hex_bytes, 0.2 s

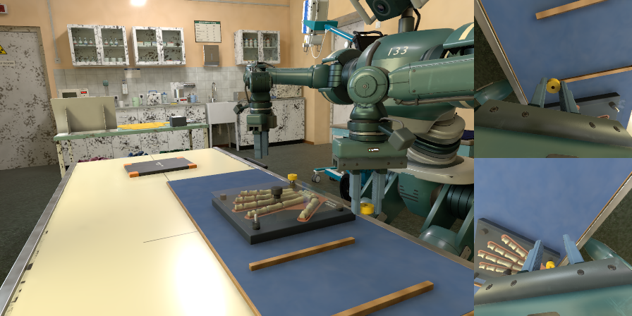R 67 185 933, 0 100 0, 44 0 90, 40. L 220 208 525, 0 100 0, -100 0 7, 24. Base. Camera 1034, -1 21 98, 100 4 0

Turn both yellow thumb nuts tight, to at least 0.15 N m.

7097AD7FC804806306A29739A778088127FE5A5D2B800800800
